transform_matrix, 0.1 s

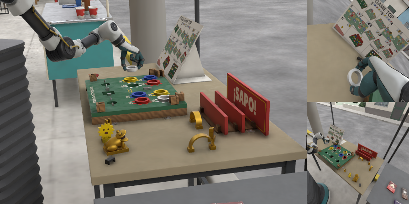R 563 -428 66, 1 0 -100, 62 -78 0, 51, tips 15 13 124, 24 79 125, 6 79 125, -10 42 56, -22 41 51. Base. Camera -1457 -1247 600, 90 32 -31, 32 -95 -4
matrix: 0.782 0.623 0.006 0.563 0.623 -0.782 -0.001 -0.428 0.004 0.004 -1.000 0.066; gripper: 0.051; thumb: 0.015 0.013 0.124; index: 0.024 0.079 0.125; middle: 0.006 0.079 0.125; ring: -0.010 0.042 0.056; little: -0.022 0.041 0.051
base: 0.000 0.000 0.000

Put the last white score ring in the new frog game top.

matrix: 0.866 0.501 0.005 0.511 0.501 -0.866 -0.001 -0.449 0.004 0.003 -1.000 0.086; gripper: 0.037; thumb: 0.016 0.028 0.123; index: 0.023 0.071 0.124; middle: 0.006 0.072 0.123; ring: -0.011 0.042 0.056; little: -0.021 0.041 0.051
